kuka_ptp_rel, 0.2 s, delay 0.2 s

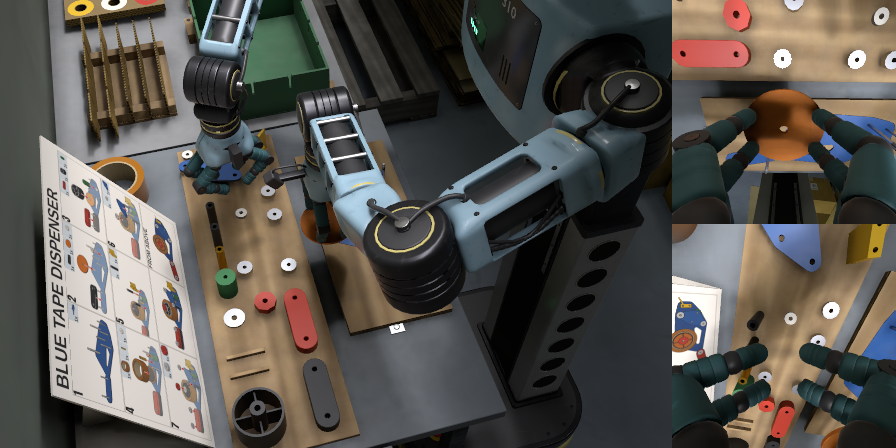R joints 84 28 -106 88 -95 71 45, 487 -105 114, -1 0 -100, -96 -27 1, 23, tips 19 -20 109, 19 20 109, -19 20 109, -19 -20 109. L joints 79 21 -102 109 -106 79 1, 356 10 124, 1 0 -100, 0 -100 0, 51, tips 19 33 131, 19 -34 131, -19 -33 131, -19 33 131. Torso joints 832. Base. Camera 525 728 1063, -15 -59 -79, -97 26 -1

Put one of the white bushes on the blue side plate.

R: PTP_REL {A1 -2.10, A2 -0.91, A3 -1.75, A4 -1.45, A5 -1.71, A6 -2.57, A7 -12.23}
L: PTP_REL {A1 -0.88, A2 -2.72, A3 -0.49, A4 -0.42, A5 -0.89, A6 0.16, A7 2.49}
L: GRIP(35.7)
